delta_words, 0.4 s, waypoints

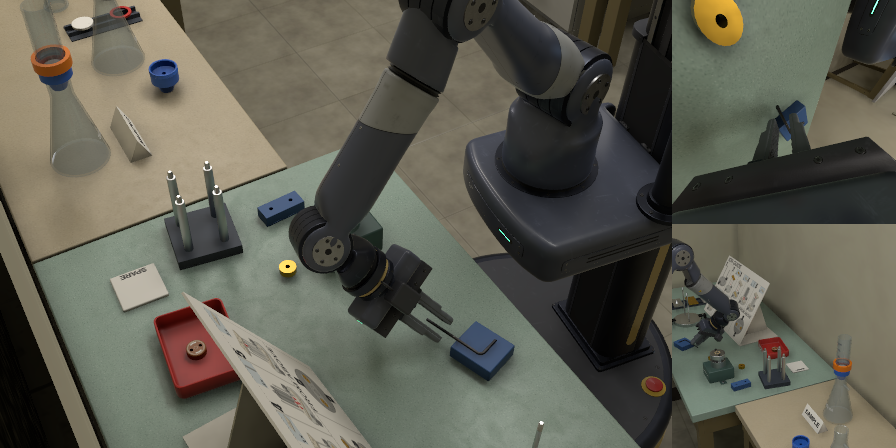R 119 970 748, 69 72 -6, 58 -50 65, 18. Base. Camera 1009, -1 72 70, 100 2 0

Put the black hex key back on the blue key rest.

R left 20 up 50 away 10 tipaway 0 B500501500
